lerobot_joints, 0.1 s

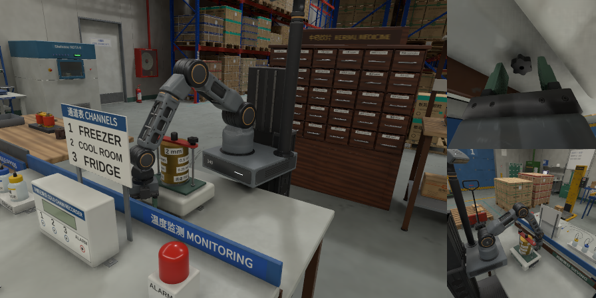R joints 1 50 99 0 32 -68, 528 -5 38, -1 0 -100, -92 39 1, 56. Torso joints 513. Base. Camera 956 799 546, -68 -67 -31, -71 70 3
{"j1.pos": 0.5, "j2.pos": 49.6, "j3.pos": 98.5, "j4.pos": 0.0, "j5.pos": 32.4, "j6.pos": -67.6, "grip.pos": 59, "t1.pos": 512.9, "forward.pos": 0.0, "left.pos": 0.0, "turn_left.pos": 0.0}

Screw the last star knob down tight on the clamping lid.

{"j1.pos": 0.5, "j2.pos": 51.5, "j3.pos": 97.9, "j4.pos": -0.4, "j5.pos": 31.0, "j6.pos": -67.3, "grip.pos": 47, "t1.pos": 513.0, "forward.pos": 0.0, "left.pos": 0.0, "turn_left.pos": 0.0}
